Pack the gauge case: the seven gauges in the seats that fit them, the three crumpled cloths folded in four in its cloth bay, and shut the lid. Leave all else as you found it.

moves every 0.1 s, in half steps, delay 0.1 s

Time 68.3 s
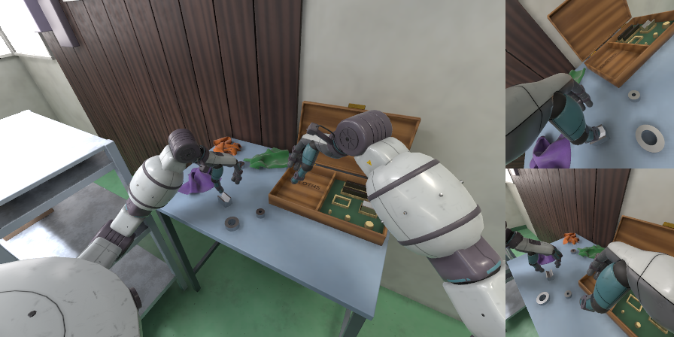C538 R523620388456590501505501600050t522523653i529593654m506593654e593622269 L467656419500600500426500432052t522478653i530406655m506406654e365675373

R460540516499502480500 L482504504
R460540518499502480500 L484506502
R460538518499504480500 L488506502
R458538518499504480500 L488506502500502500500
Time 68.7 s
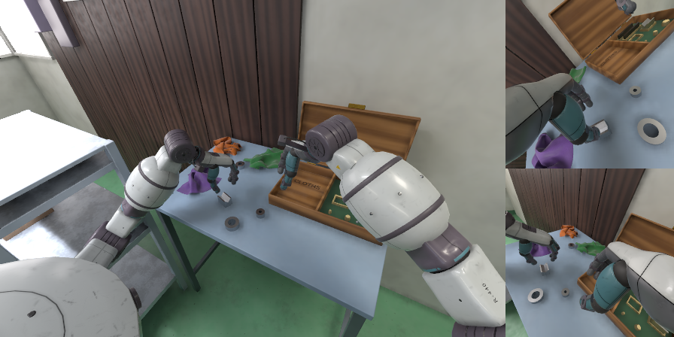C538 R516629391470595501507501600051t522522653i529594654m506594654e590621276 L463657419500600500426500433052t522478653i530406655m506406654e362675372

R460540518499502480500 L490510503
R458540518499502480500 L490512503
R460538516499502480500 L492514501
R458538516499502478500 L494514501
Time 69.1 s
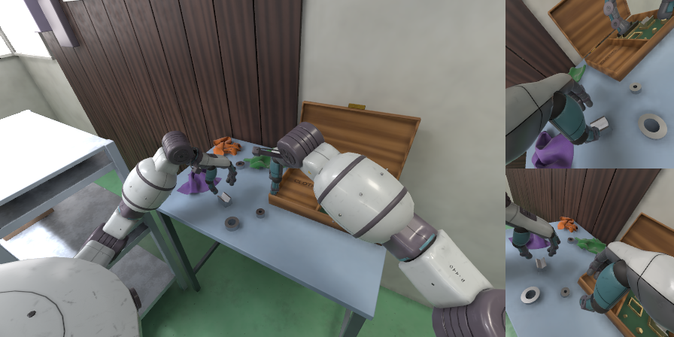C538 R509636394481598501509501600051t522522653i529594654m506594654e586619282 L461659420500600500425500434052t522478653i530406655m506406654e360676371

R460540516499502478500 L498516500
R464544515499502480500 L498518500
R470546514500502486500 L500520500
R475548512501502492500 L500520500
